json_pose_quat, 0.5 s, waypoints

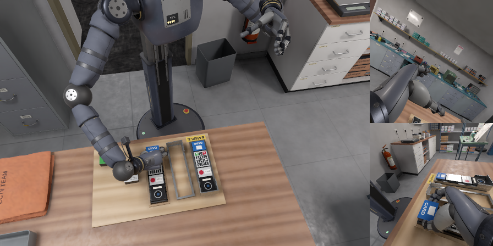R 408 -308 57, -56 23 -79, 39 92 -1, 52, tips 15 12 124, 24 79 125, 6 79 126, -10 43 56, -22 42 51. L 498 50 553, 21 -95 -23, -96 -16 -24, 96, tips 15 12 123, 21 -106 124, 4 -106 125, -13 -107 122, -28 -104 102. Camera 871 -458 1011, -45 30 -84, 54 84 1
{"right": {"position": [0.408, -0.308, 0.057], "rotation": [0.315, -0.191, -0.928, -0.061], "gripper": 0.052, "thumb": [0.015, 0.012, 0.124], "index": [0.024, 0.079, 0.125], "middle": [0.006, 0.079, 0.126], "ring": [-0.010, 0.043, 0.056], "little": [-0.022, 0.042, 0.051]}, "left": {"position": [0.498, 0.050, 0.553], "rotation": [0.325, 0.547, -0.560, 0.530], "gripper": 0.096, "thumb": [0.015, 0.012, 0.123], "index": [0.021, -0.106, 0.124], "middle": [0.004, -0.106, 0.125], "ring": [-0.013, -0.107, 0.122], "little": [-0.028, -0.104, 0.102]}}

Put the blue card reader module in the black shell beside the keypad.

{"right": {"position": [0.408, -0.309, 0.048], "rotation": [0.315, -0.191, -0.928, -0.060], "gripper": 0.037, "thumb": [0.016, 0.031, 0.122], "index": [0.023, 0.070, 0.124], "middle": [0.006, 0.069, 0.123], "ring": [-0.011, 0.042, 0.056], "little": [-0.021, 0.041, 0.051]}}
